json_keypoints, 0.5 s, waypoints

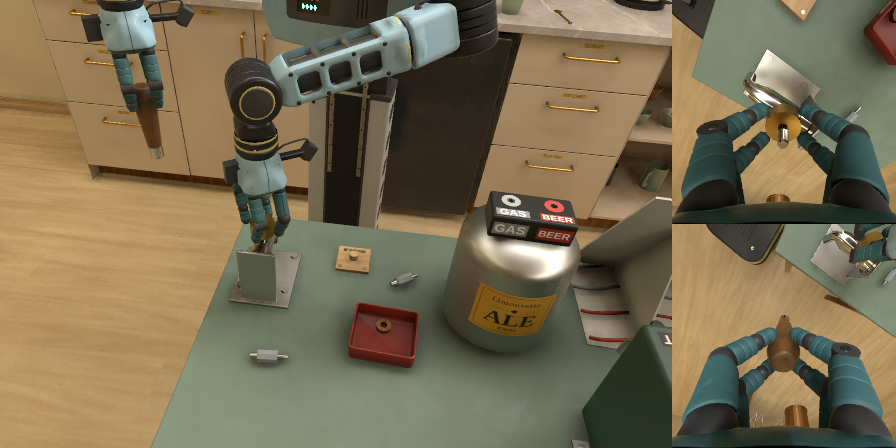R 475 -205 1107, 0 0 -100, 79 62 0, 11, tips 19 -14 130, 19 13 130, -19 12 130, -19 -13 130. L 525 -6 952, 0 0 -100, 75 66 0, 31, tips 18 24 131, 19 -23 131, -19 -24 131, -19 24 131. Camera 1074 232 1464, -74 -16 -65, -25 97 4
{"right": {"points": [474.7, -205.7, 1227.5, 462.6, -214.8, 1107.4, 487.0, -195.6, 1107.5], "thumb": [18.5, -14.2, 130.0], "index": [18.6, 13.0, 129.9], "middle": [-18.6, 11.8, 130.0], "ring": [-18.6, -12.5, 130.3]}, "left": {"points": [524.9, -6.2, 1071.7, 544.5, 10.5, 951.7, 506.1, -23.2, 951.6], "thumb": [18.4, 23.8, 130.7], "index": [18.6, -23.5, 130.8], "middle": [-18.6, -24.1, 130.7], "ring": [-18.6, 23.8, 130.7]}}

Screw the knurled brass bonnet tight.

{"right": {"points": [474.7, -205.9, 1227.7, 466.9, -211.5, 1107.6, 482.8, -199.0, 1107.7], "thumb": [17.7, -5.4, 126.9], "index": [21.6, -1.1, 123.8], "middle": [-14.6, -0.4, 125.0], "ring": [-14.6, 0.2, 125.3]}, "left": {"points": [524.6, -7.5, 1071.1, 529.5, 11.2, 951.2, 520.2, -25.3, 951.0], "thumb": [18.4, 16.5, 130.7], "index": [18.6, -16.6, 130.8], "middle": [-18.6, -17.2, 130.7], "ring": [-18.6, 16.9, 130.7]}}
